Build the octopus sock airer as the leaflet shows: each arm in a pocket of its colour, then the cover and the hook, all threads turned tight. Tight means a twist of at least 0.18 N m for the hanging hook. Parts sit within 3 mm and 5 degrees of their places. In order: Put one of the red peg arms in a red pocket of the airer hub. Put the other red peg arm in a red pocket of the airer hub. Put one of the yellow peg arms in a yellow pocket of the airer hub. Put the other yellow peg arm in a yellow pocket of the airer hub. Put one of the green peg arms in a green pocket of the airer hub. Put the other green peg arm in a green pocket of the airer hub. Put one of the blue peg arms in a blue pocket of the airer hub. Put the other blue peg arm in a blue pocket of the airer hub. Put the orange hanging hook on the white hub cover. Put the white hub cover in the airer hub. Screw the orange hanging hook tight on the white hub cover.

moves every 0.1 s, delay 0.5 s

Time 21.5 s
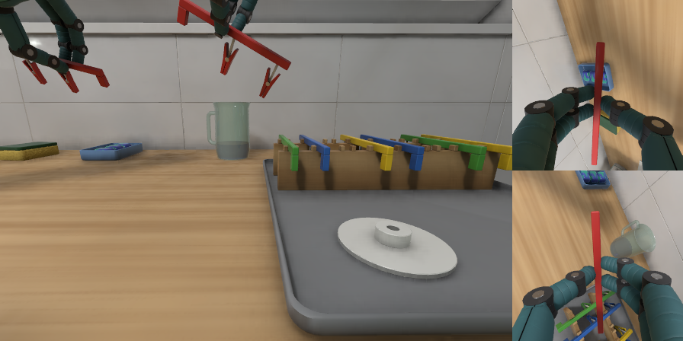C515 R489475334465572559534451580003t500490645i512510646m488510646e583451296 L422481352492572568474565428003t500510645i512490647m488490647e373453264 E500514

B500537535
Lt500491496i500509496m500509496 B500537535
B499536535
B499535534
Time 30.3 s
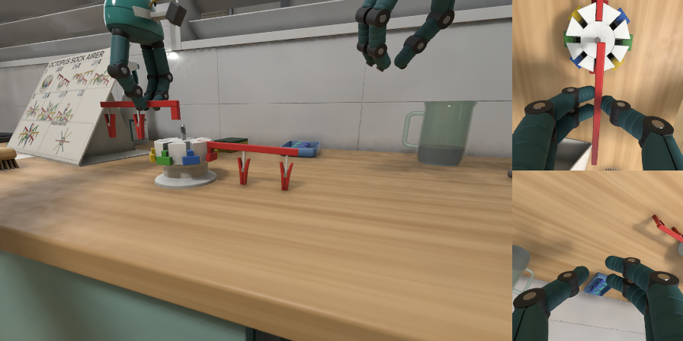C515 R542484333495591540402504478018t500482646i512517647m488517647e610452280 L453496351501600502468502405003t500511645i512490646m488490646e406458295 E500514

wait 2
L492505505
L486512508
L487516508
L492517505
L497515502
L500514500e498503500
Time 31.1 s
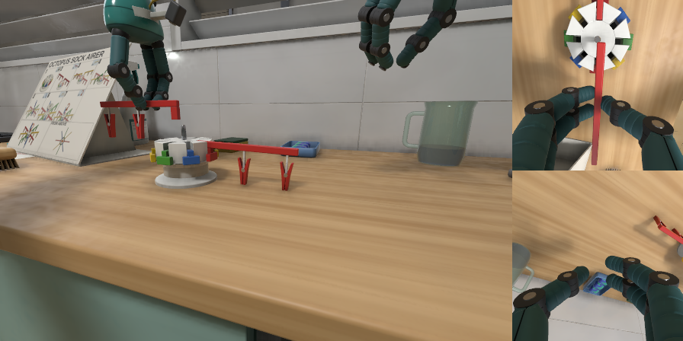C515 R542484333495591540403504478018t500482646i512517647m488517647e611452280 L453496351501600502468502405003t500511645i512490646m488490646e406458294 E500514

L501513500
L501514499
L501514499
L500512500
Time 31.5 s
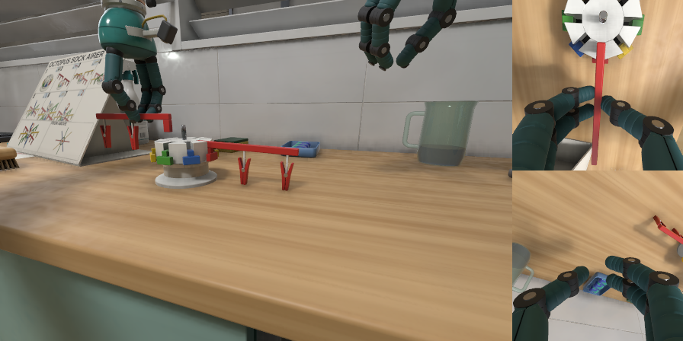C515 R542484333495591540403504478018t500482646i512517647m488517647e611451280 L448502354501600502468502405003t500511645i512490646m488490646e404461294 E500514

L500507500
L500503500
hold
hold
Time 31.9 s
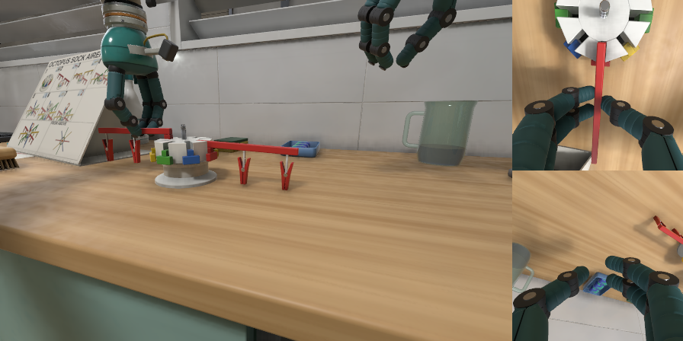C515 R542484333495591540403504478018t500482646i512517647m488517647e610451280 L448508354501600502468502405003t500511645i512490646m488490646e403463294 E500514

L500500500499501500500t500493497i500506497m500506497
Lt500498499i500502499m500502499
L500500500500500500500t500501500i500499500m500499500
Lt500502500i500498500m500498500
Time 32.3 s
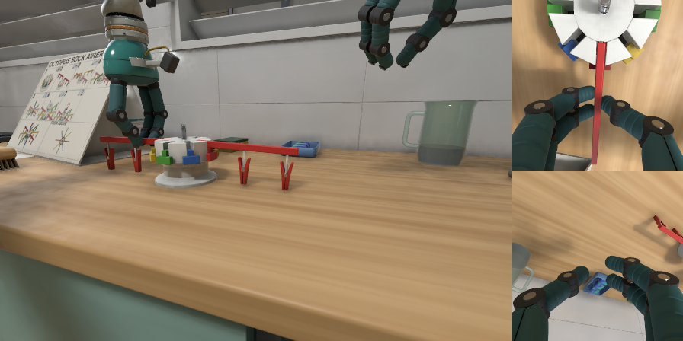C515 R542484333495591540403504478018t500482646i512517647m488517647e610451280 L448511354501600502468502405003t500511645i512490646m488490646e403464294 E500514

Lt500503500i500497500m500497500
Lt500504500i500496500m500496500
Lt500504500i500495500m500495500
Lt500503500
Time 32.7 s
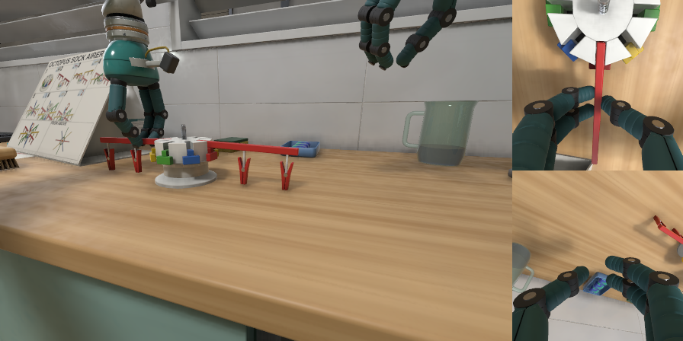C515 R542484333495591540403504478018t500482646i512517647m488517647e610451280 L448511354501600501468502405004t500511645i512490646m488490646e403465294 E500514

Lt500502500
hold
hold
hold
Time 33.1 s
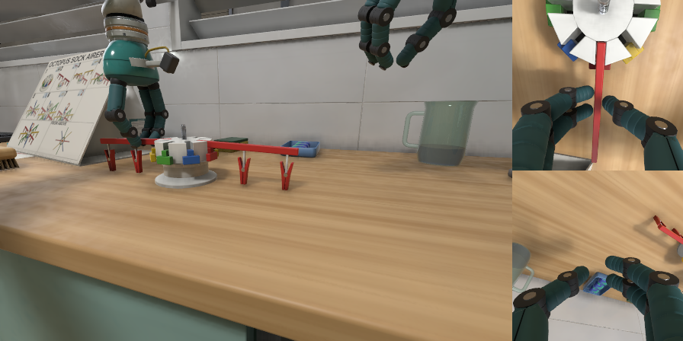C515 R542484333495591540403504478018t500482646i512517647m488517647e610451280 L448511354501600502468502405010t500514645i512487646m488487646e403465294 E500514

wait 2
L500498500
L500488500
R500500501501500500500 L502476500501501500500
R499499509505500501500 L511467497505507498500
R498498519510500501500 L524464492510515496500
R497497529516500502500e502503499 L539469487517524496500
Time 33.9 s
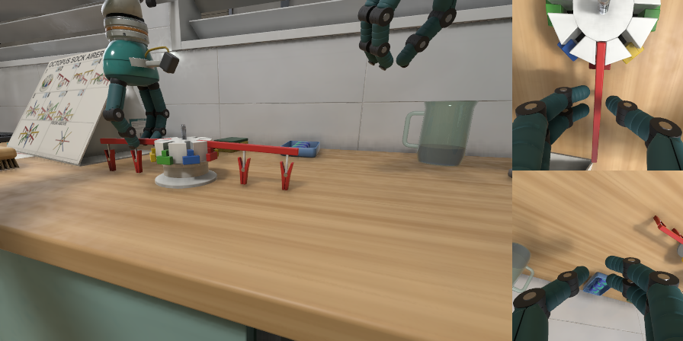C515 R542484333495591540403504478018t500482646i512517647m488517647e610451280 L448511354501600502468502405017t500518645i512483646m488483646e403465294 E500514

R496498535520500503500e503505499 L550476483523531496500e491492494
R497498531518500503500 L554480481527533498500
R497498522513499502500 L555481481528533501500
R498498511 L554482482528531503500
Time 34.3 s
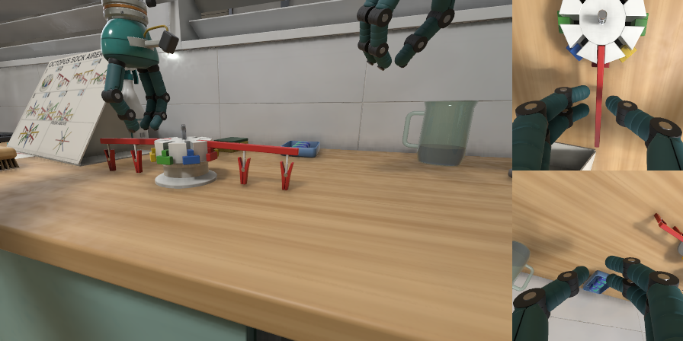C515 R542484335494590543403504478018t500482646i512517647m488517647e611452280 L450502353502600505464505407017t500518645i512483646m488483646e403461294 E500514

R500500504502500500500 L550483484527528504500
L539486487522520504500
L526491491515513504500
L513496496508507502500
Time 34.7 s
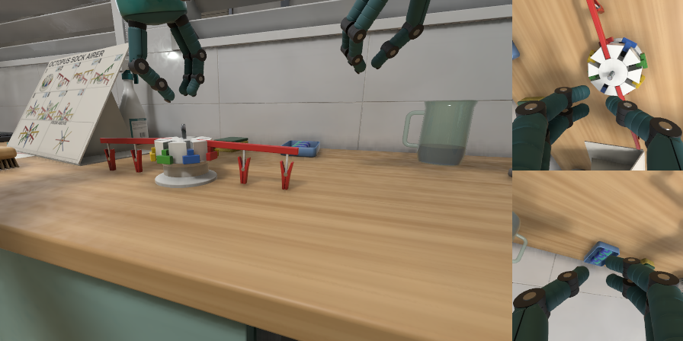C515 R540483349491577564402506479018t500482646i512517647m488517647e611454280 L470490348514593533431533436018t500518645i512483646m488483646e400457292 E500514

L504499499
hold
hold
hold
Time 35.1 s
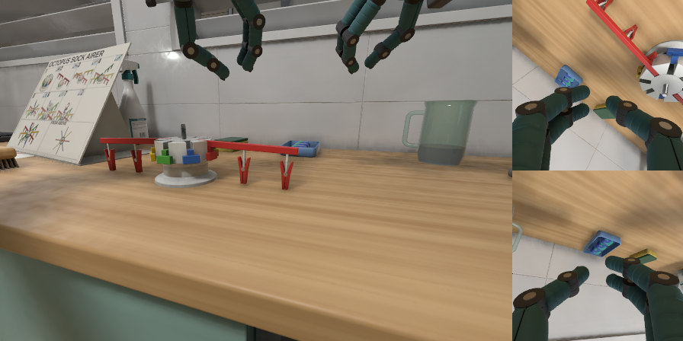C515 R540482352490573568402507479018t500482646i512517647m488517647e611455280 L491483342527576559411544484018t500518645i512483646m488483646e404456293 E500514

hold
L499501501
hold
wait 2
B500500499
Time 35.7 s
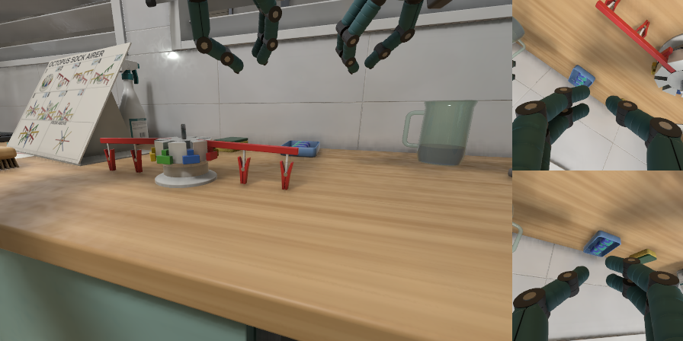C515 R540482352490573568402507479018t500482646i512517647m488517647e611455280 L495482340529573562410543492018t500518645i512483646m488483646e405456294 E500514

B500496495
B499491488
B499486481
B499481475
B498477469
B498474464
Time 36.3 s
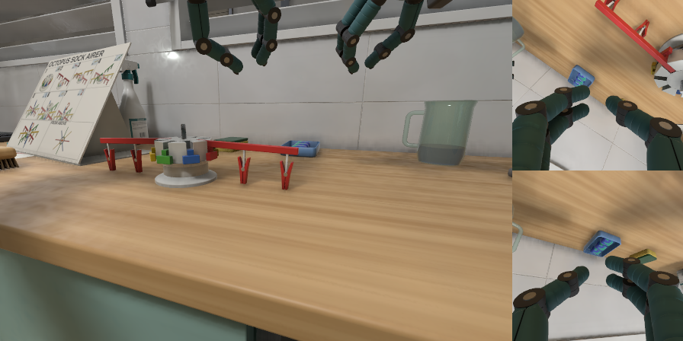C515 R540482352490573568402507479018t500482646i512517647m488517647e611455280 L494482341529573562410543492018t500518645i512483646m488483646e405456294 E500514

B497470459
B497467456
B497465453
B497464451
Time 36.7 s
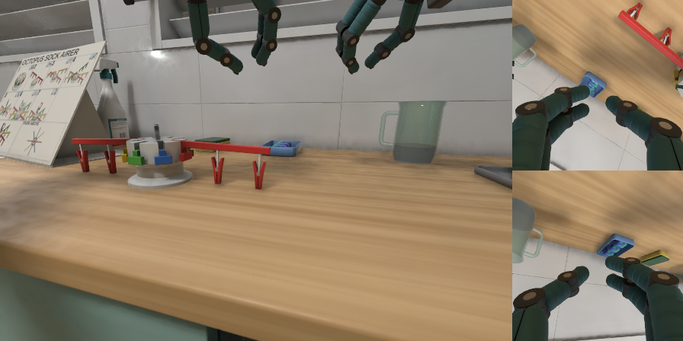C515 R540482352491573568402507479018t500482646i512517647m488517647e612455280 L494482341529573562410543492018t500518645i512483646m488483646e405456294 E500514

B496463450
B496463449
B496464450
B496464451
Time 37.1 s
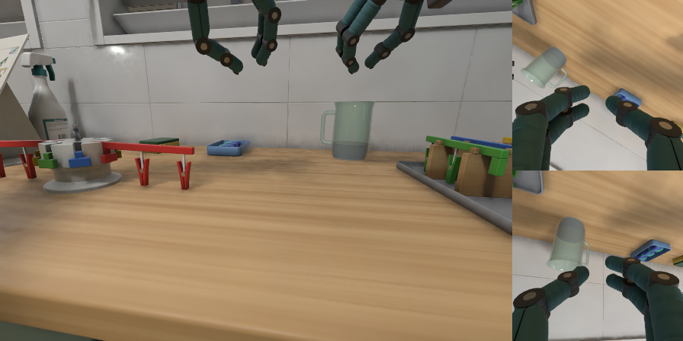C515 R540482352491573568402507479018t500482646i512517647m488517647e612455280 L494482341529573562410543492018t500518645i512483646m488483646e405456294 E500514

B497466454
B497468457
B497471461
B498474465
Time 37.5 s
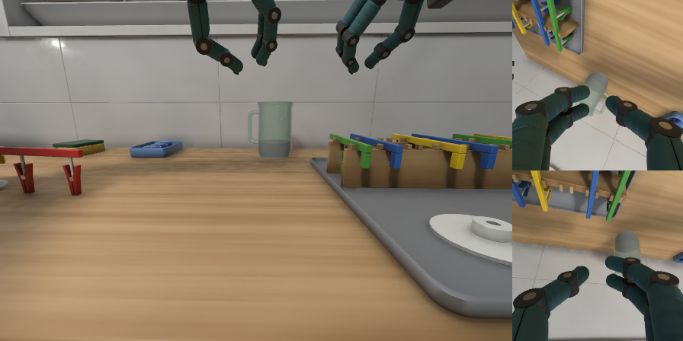C515 R540482352490573568402507479018t500482646i512517647m488517647e611455280 L494482341529573562410543492018t500518645i512483646m488483646e405456294 E500514

B499478470
B499482476
B499487482
B499492488
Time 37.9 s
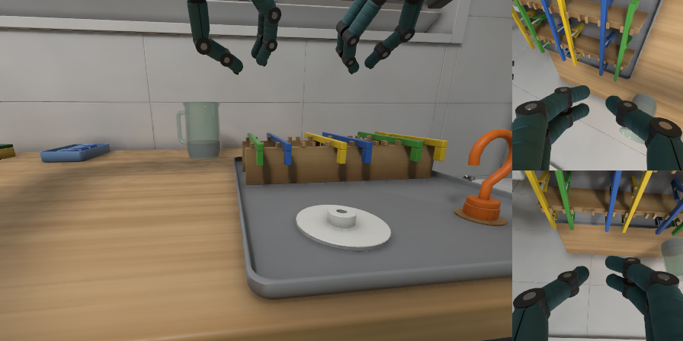C515 R540482352490573568402507479018t500482646i512517647m488517647e611455280 L494482341529573562410543492018t500518645i512483646m488483646e405456294 E500514

B499496494
hold
hold
hold
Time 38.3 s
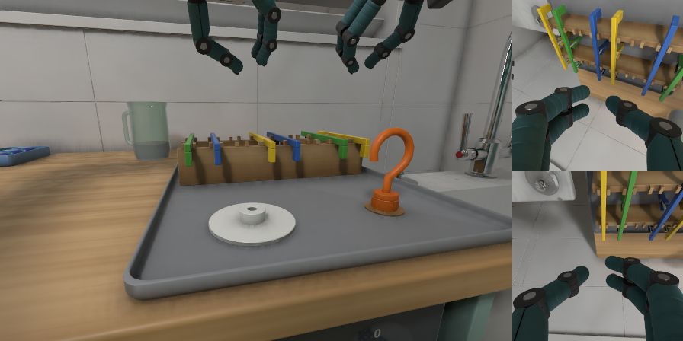C515 R540482352490573568402507479018t500482646i512517647m488517647e611455280 L494482341529573562410543492018t500518645i512483646m488483646e405456294 E500514

hold
hold
L500504502493500503500
L500508505485499507500
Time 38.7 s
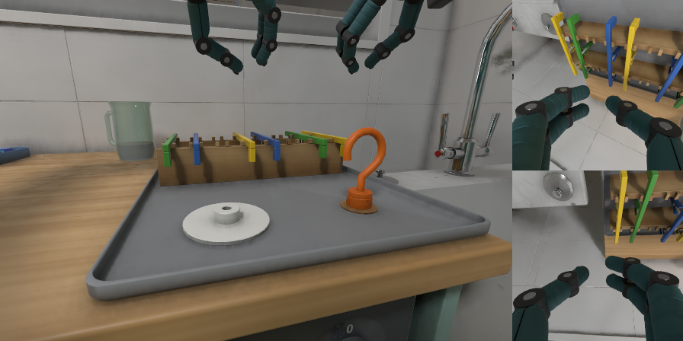C515 R540482352490573568402507479018t500482646i512517647m488517647e611455280 L494482341529573562410543492018t500518645i512483646m488483646e405456294 E500514

L500512509476499511500
L500517511469499515500
L501522510468499515500
L501526510470499514500
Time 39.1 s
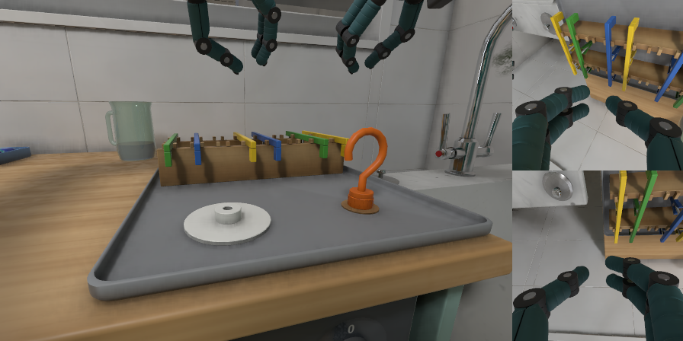C515 R540482352490573568402507479018t500482646i512517647m488517647e611455280 L494482341529574561410542492018t500518645i512483646m488483646e405456294 E500514

L499526508478499510500
L499524504488499506500
L499517502495499503500
L499508501
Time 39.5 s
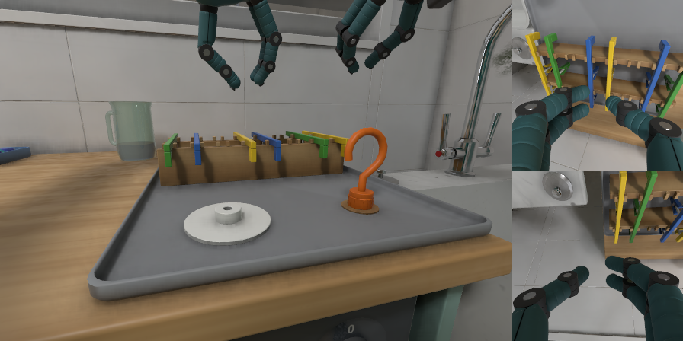C515 R540482352491573568402507479018t500482646i512517647m488517647e611455280 L494489344513595528404520478018t500518645i512483646m488483646e417454298 E500514

hold
hold
hold
hold
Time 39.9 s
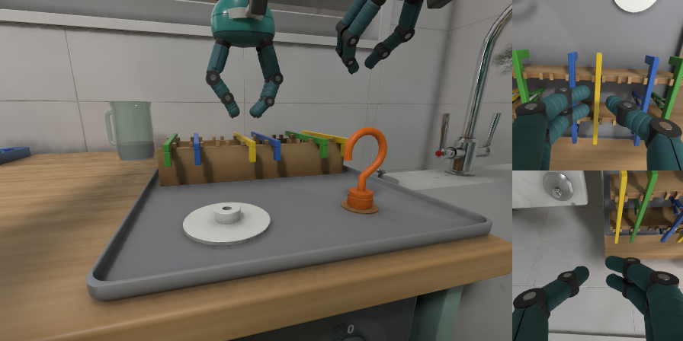C515 R540482352491573568402507479018t500482646i512517647m488517647e611455280 L494500345500600500403500475018t500518645i512483646m488483646e434457302 E500514

L501499500
hold
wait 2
L499509506
L497518511
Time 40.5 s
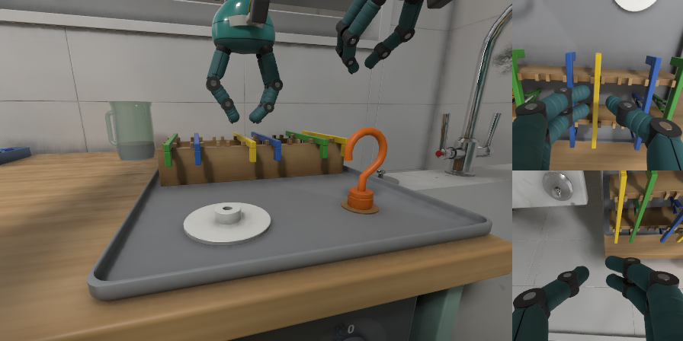C515 R540482352490573568402507479018t500482646i512517647m488517647e611455280 L494501345500600500403500474018t500518645i512483646m488483646e435458302 E500514

L497523509500501501500
L499521505
L500513501
L500504500
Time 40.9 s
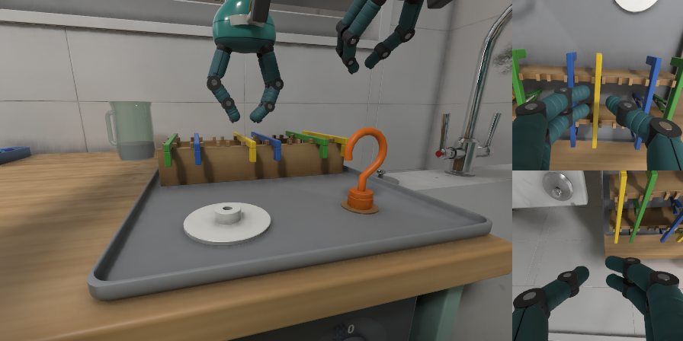C515 R540482352490573568402507479018t500482646i512517647m488517647e611455280 L494501346500600500403500474018t500518645i512483646m488483646e435458302 E500514

hold
hold
Lt500496500i500503500m500504500
Lt500495500i500504500
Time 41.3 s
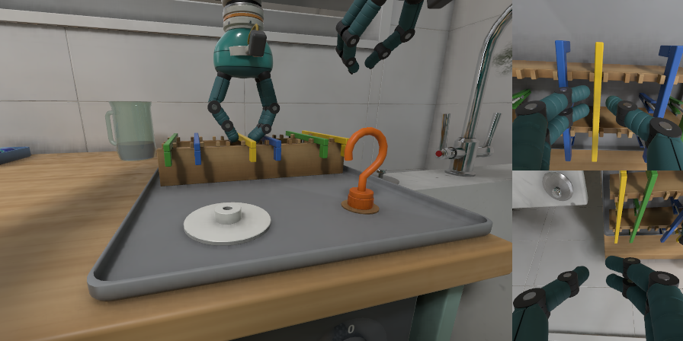C515 R540482352490573568402507479018t500482646i512517647m488517647e611455280 L493510349499600500403499475018t500518645i512483646m488483646e436462302 E500514

Li500504500m500505500
Lt500495500i500504500m500505500
Lt500495500i500504500m500505500
Li500504500m500505500
Lt500499500i500501500m500501500
Lt500496498i500503499m500503498
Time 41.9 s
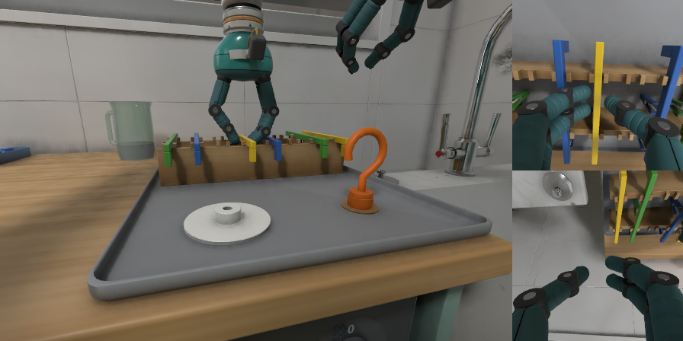C515 R540482352490573568402507479018t500482646i512517647m488517647e611455280 L493510349499600500403499475013t500515645i512485646m488486646e436463302 E500514

Lt500491496i500506497m500506497
Lt500489494i500508496m500509496
Lt500490495
Lt500490495
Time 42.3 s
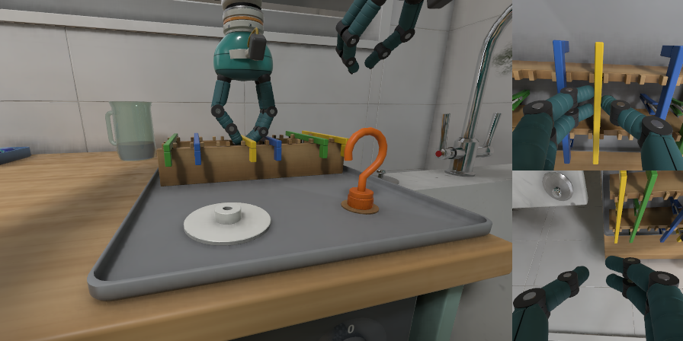C515 R540482352490573568402507479018t500482646i512517647m488517647e611455280 L493510349499600500403499475005t500511646i512489647m488489647e436463302 E500514

Lt500490496
hold
hold
hold
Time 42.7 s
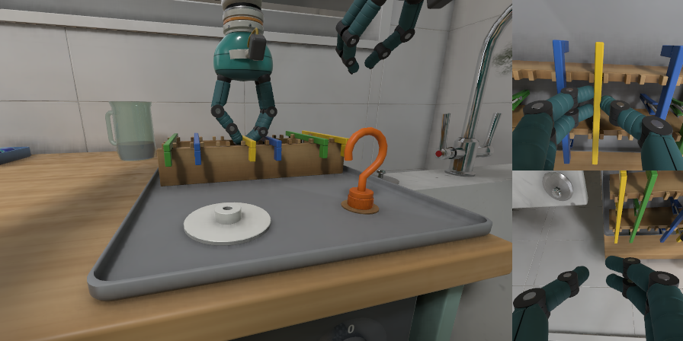C515 R540482352490573568402507479018t500482646i512517647m488517647e611455280 L493510349499600500403499475003t500510645i512489646m488490647e436463302 E500514

hold
hold
L500498500
L500490500
L500479500
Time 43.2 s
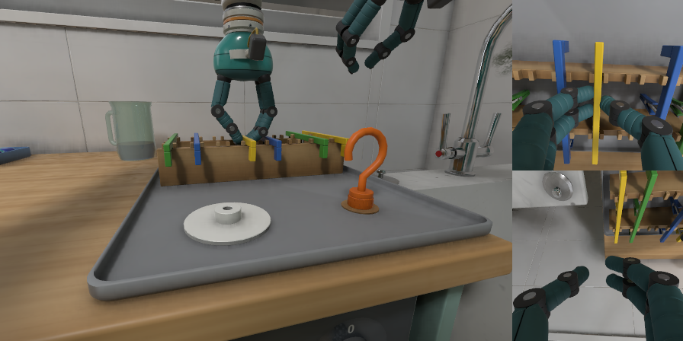C515 R540482352490573568402507479018t500482646i512517647m488517647e611455280 L493510349499600500403499475003t500510645i512489646m488490646e436463302 E500514

L500468501e505480498
L499461500501498500500e504476497
L496459499504491498500e494478496
R500500500499500500500 L492462497507482497500e484481495
R497504502493500499500 L488473496510472495500e471488494
R493509504484500497500 L485484495512466492500e463495494
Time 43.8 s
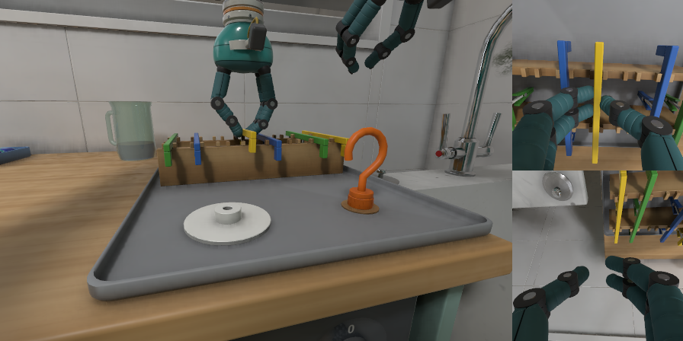C515 R540482352490573568402507479018t500482646i512517647m488517647e611455280 L493505349500600500403500475003t500510645i512489646m488490646e436461302 E500514

R488515506473499496500 L483490495513463489500e459498492
R484518508466499495500 L484490494512464487500e462497490
R484524507466499495500 L485493494510467486500
R486527507468499495500 L487492495509469486500
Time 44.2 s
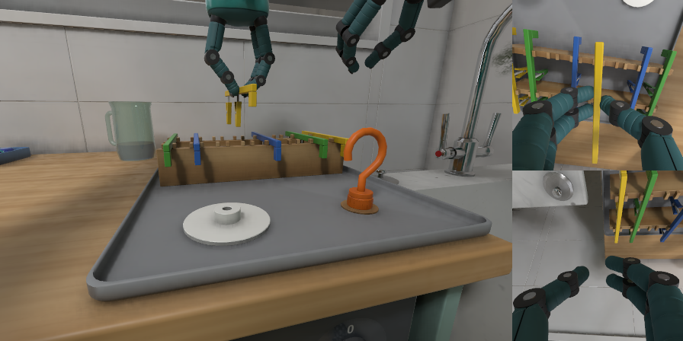C515 R540482352490573568402507479018t500482646i512517647m488517647e611455280 L491489348502600506407504462003t500510645i512489646m488490646e434451301 E500514

R490528506475500496500 L487492495509470484500
R494525503486500498500 L486491495509468481500
R498518501494500499500 L485491494509468479500
L486491494508470478500
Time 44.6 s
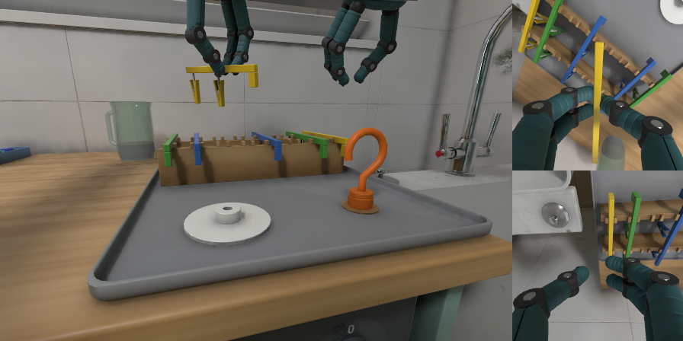C515 R536489353495593537403504476018t500482646i512517647m488517647e598454290 L485483347508596527440526424003t500510645i512489646m488490646e418449297 E500514

L488493495507475481500e477502487
L491496497505483486500
L495497499503490491500
L498499500501495496500
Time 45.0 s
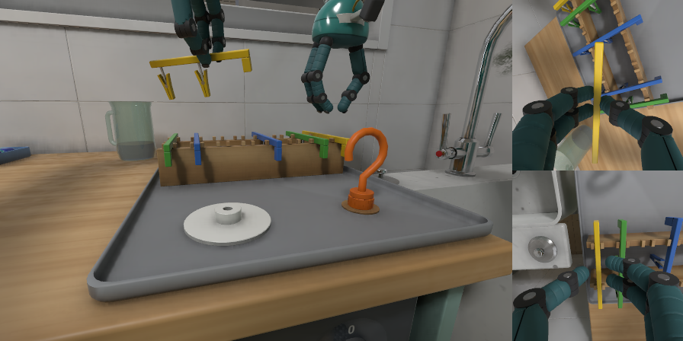C515 R531500354499600502403500474018t500482646i512517647m488517647e580457298 L479479345513588545488547412003t500510645i512489646m488490646e405451292 E500514

hold
hold
hold
R499510506
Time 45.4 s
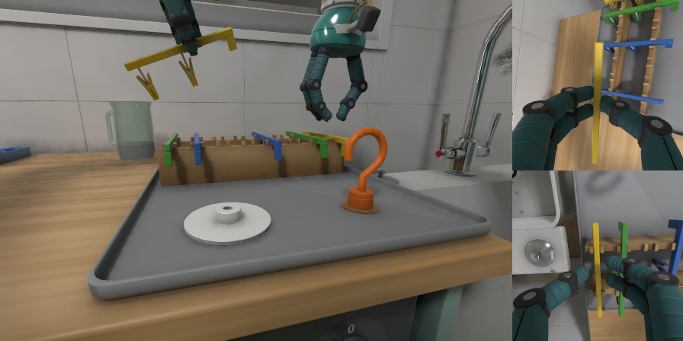C515 R531502355500600500403500474018t500482646i512517647m488517647e579458299 L474476343517578560533553422003t500510645i512489646m488490646e395452287 E500514

R498520511
R498524509
R499520505
R500513502
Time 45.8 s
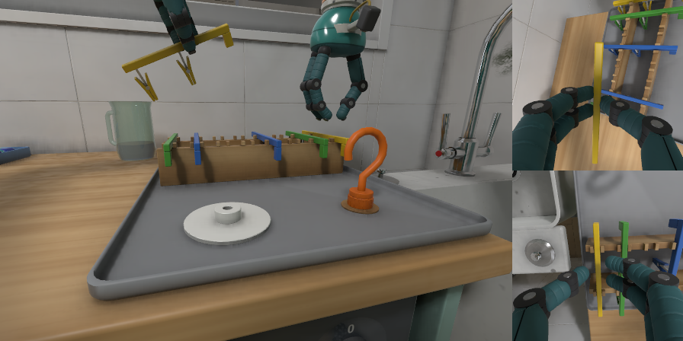C515 R531502355500600500403500474018t500482646i512517647m488517647e579458299 L473476343517577562538552424003t500510645i512489646m488490646e394452287 E500514

hold
hold
hold
Rt500504500i500496500m500496500
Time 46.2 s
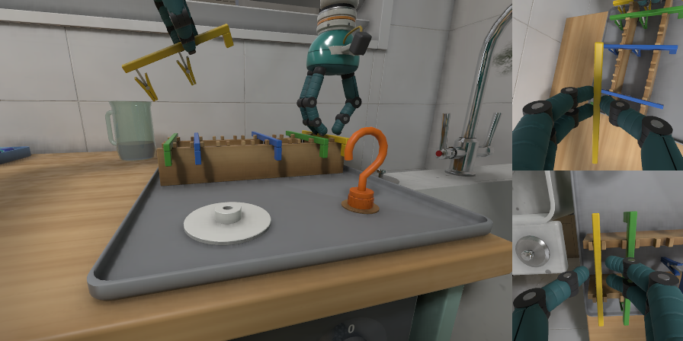C515 R530510358500600500403500474018t500482646i512517647m488517647e577461300 L473476343517577561538552424003t500510645i512489646m488490646e395452287 E500514

Rt500505500i500495500m500495500
Rt500505500i500495500m500495500
Rt500505500i500495500m500495500
Rt500505500i500495500m500495500
Rt500505500i500499500m500495500
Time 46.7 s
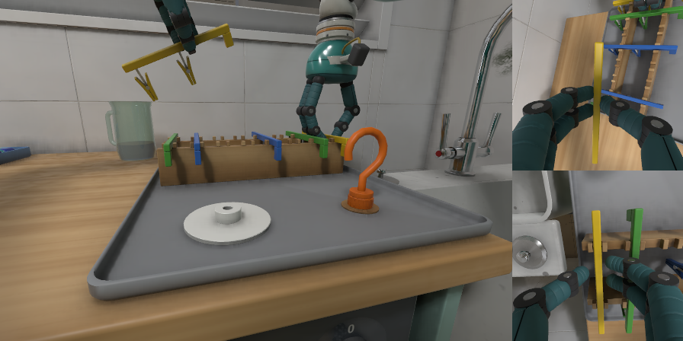C515 R530512358500600500403500474018t500482646i512517647m488517647e577463300 L473476343517577561538552424003t500510645i512489646m488490646e395452287 E500514

R500500500t500502499i500498499m500498499 Lm500510496
Rt500506497i500495498m500495498
Rt500509495i500491496m500492496
Rt500510495i500491496
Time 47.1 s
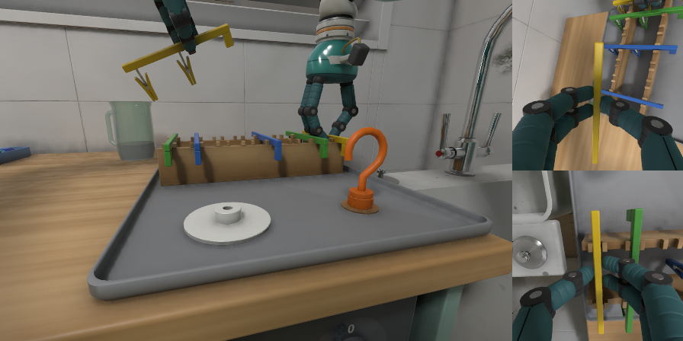C515 R530512358500600500403500474006t500488646i512512647m488512647e577463300 L473476343517577561538552424003t500510645i512489646m488490646e395452287 E500514

Rt500510495i500490496m500491496
hold
Rt500510496
hold
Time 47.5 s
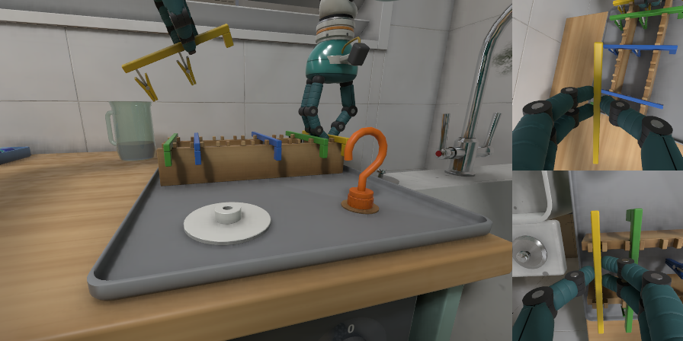C515 R530512358500600500403500474004t500489646i512511647m488511647e577463300 L473476343517577561538552424003t500510645i512489646m488490646e395452287 E500514

hold
hold
hold
hold
R500498500
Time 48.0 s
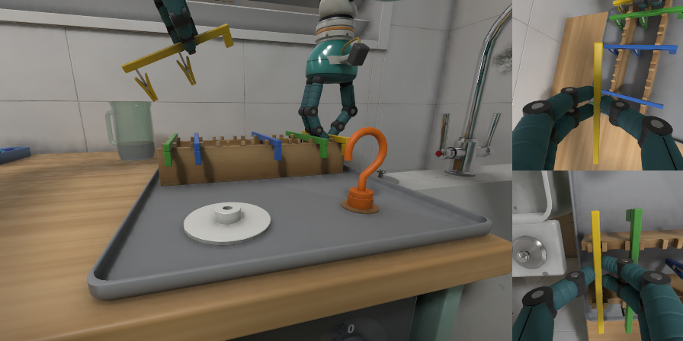C515 R530512358500600500403500474003t500490645i512510646m488510647e577463300 L473476343517577561538552424003t500510645i512489646m488490646e395452287 E500514

R500488500
R500476499
R500465499
R500460499501502500500e495477498
R499460496505512502500e506477495
R498466491510523504500
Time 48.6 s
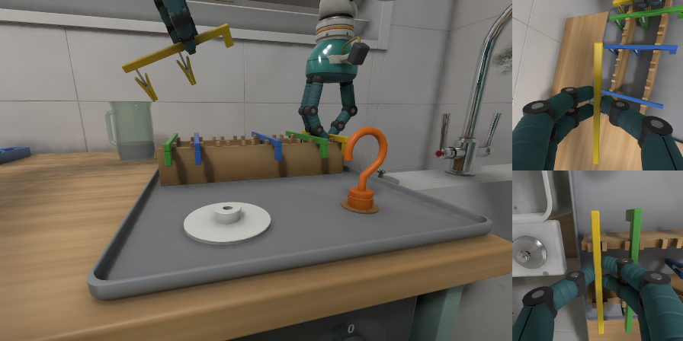C515 R530511358500600500403500474003t500490645i512510646m488510647e577463300 L473476343517577561538552424003t500510645i512489646m488490646e395452287 E500514

R498477488513531507500
R497487486515536510500
R496493485515538513500
R496494486514538516500 L500500500
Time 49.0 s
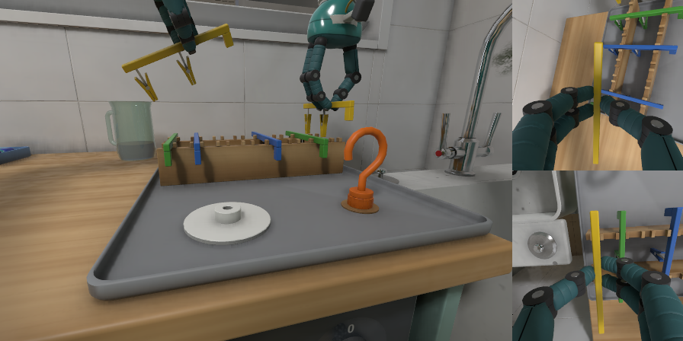C515 R530496358500600502403500478003t500490645i512510646m488510647e575456300 L473476343517577561538552424003t500510645i512489646m488490646e395452287 E500514

R496494486513537519500e527501486
R496494485513536521500e525501486
R496493486512534523500e521504488
R496496487510530523500e517505490
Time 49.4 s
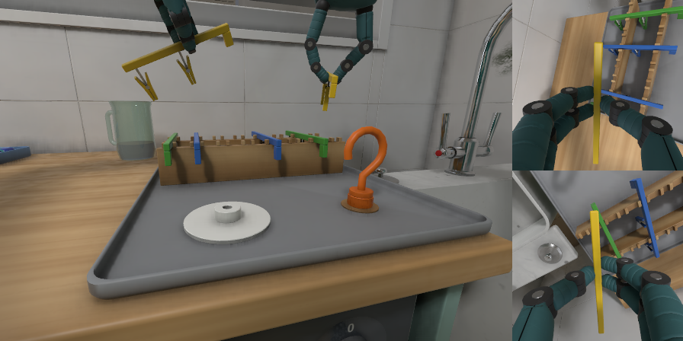C515 R529487353494597524404488524003t500490645i512510646m488510647e586452295 L473475343517577561538552424003t500510645i512489646m488490646e395452287 E500514

R497494490508523519500
R498497493505515513500
R499499497502507507500
hold
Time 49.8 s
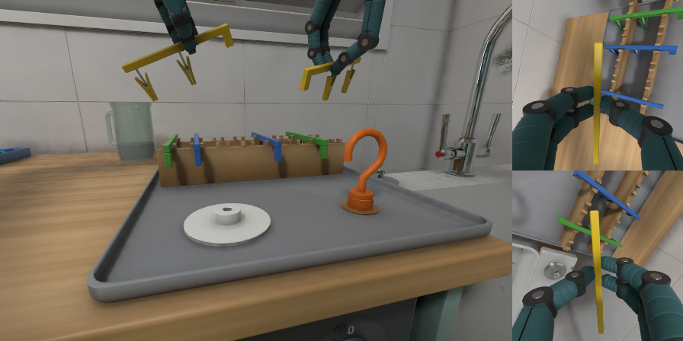C515 R527484347487587548436456563003t500490645i512510646m488510647e598453289 L473476343517577561538552424003t500510645i512489646m488490646e395452287 E500514

hold
R500500500
R500500500500501500500
B500503504
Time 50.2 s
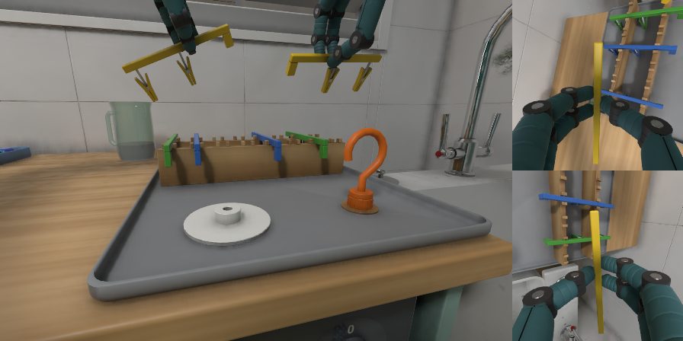C515 R525482344484577561470437572003t500490645i512510646m488510647e604455286 L473476343517577561538552424003t500510645i512489646m488490646e395452287 E500514

B501507510
B501511518
B502516525
B502520532
B502524538
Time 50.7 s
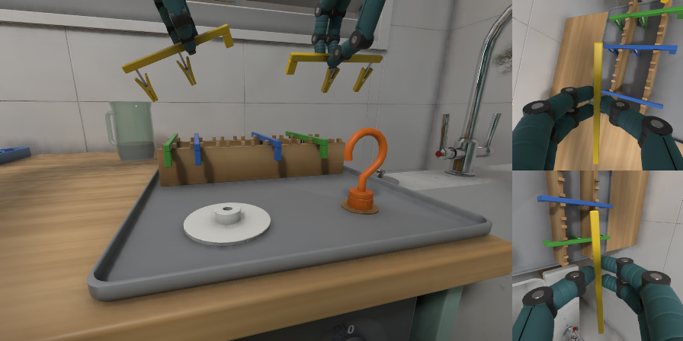C515 R525482344484577561472437572003t500490645i512510646m488510647e604455286 L473476343517577561538552424003t500510645i512489646m488490646e395452287 E500514

B502528544
B502531548
B502533552
B502534555
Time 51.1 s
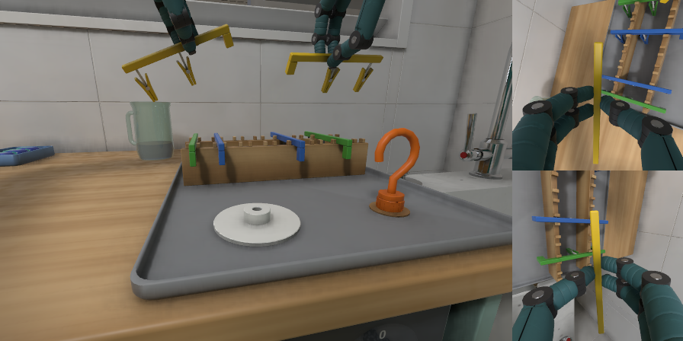C515 R525482344484577561472437572003t500490645i512510646m488510647e604455286 L473476343517577561538552424003t500510645i512489646m488490646e394452287 E500514

B502536558
B503537559
B503538560
B502538559
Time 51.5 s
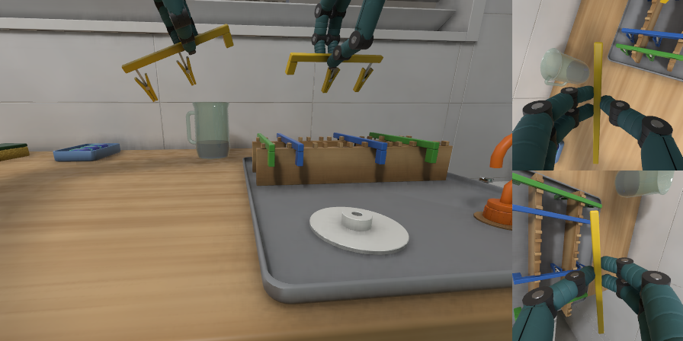C515 R525482344484577561472437572003t500490645i512510646m488510647e604455286 L473476343517577562538552424003t500510645i512489646m488490646e394452287 E500514

B502537558
Ri500492497 B502535556
B502533552
B502531548
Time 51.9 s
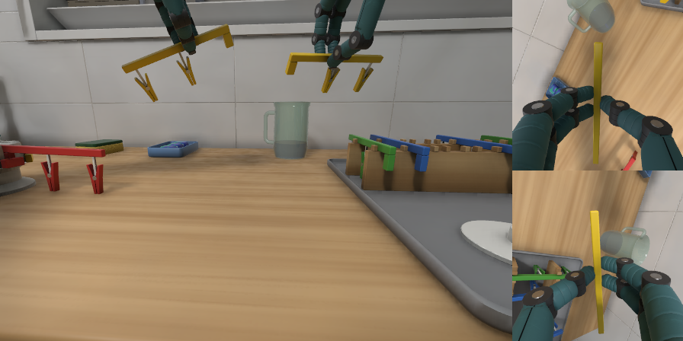C515 R525482344484577561472437572003t500490645i512510646m488510647e604455286 L473476343517577562538552424003t500510645i512489646m488490646e394452287 E500514

B502527543
B502523538
B502520532
B502516525
